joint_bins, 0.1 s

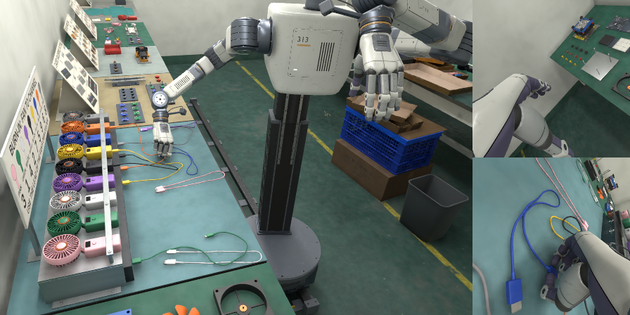R joints -64 12 50 98 102 -51 -109, 50 -530 -3, 12 -23 -97, 90 44 1, 5, tips 17 33 106, 18 62 107, 7 44 74, -9 40 66, -21 39 60. L joints 104 12 -74 81 66 -96 64, 608 -14 497, 0 0 -100, -100 0 0, 96, tips 15 12 123, 21 -106 124, 4 -106 125, -13 -107 122, -28 -104 102. Torso joints 793. Base. Camera 1285 -321 791, -84 6 -54, 4 100 5

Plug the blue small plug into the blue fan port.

128 128 128 128 128 128 128 16 128 128 128 128 128 128 128 128 128 128 128 128 128 128 128 128 128 128 128 128 128 128 255 128 128 128 128 128 128 128 128 128 128 128 128 128 128 128 128 128 128 128
